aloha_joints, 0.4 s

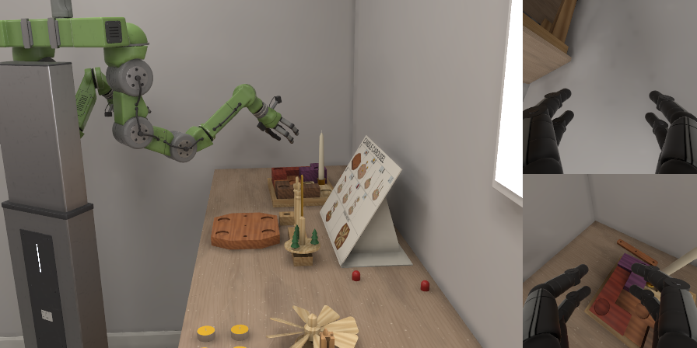R joints 26 -1 54 72 152 92 -118, 627 -469 207, 65 -34 -68, -44 -90 2, 61, tips 18 -38 146, 18 39 146, -18 38 147, -18 -38 146. L joints -4 -32 65 111 143 115 52, 515 166 273, 76 -6 -65, 8 100 0, 112, tips 18 64 147, 18 -64 147, -18 -64 147, -18 64 146. Torso joints 790. Base. Camera -1238 -1343 638, 85 45 -27, 46 -89 -2
[-0.063, -0.563, 1.133, 1.932, 2.495, 1.999, 0.902, 0.89, 0.018, 0.064, 0.147, 0.018, -0.064, 0.147, -0.018, -0.064, 0.147, -0.018, 0.064, 0.146, 0.454, -0.026, 0.946, 1.251, 2.648, 1.601, -2.057, 0.48, 0.018, -0.038, 0.146, 0.018, 0.039, 0.146, -0.018, 0.038, 0.147, -0.018, -0.038, 0.146, 0.790, 0.000, 0.000, 0.000]

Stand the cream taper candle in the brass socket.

[-0.063, -0.564, 1.134, 1.934, 2.496, 1.999, 0.901, 0.89, 0.018, 0.064, 0.147, 0.018, -0.064, 0.147, -0.018, -0.064, 0.147, -0.018, 0.064, 0.146, 0.381, -0.004, 0.950, 1.237, 2.633, 1.619, -2.045, 0.48, 0.018, -0.038, 0.146, 0.018, 0.039, 0.146, -0.018, 0.038, 0.147, -0.018, -0.037, 0.147, 0.790, 0.000, 0.000, 0.000]
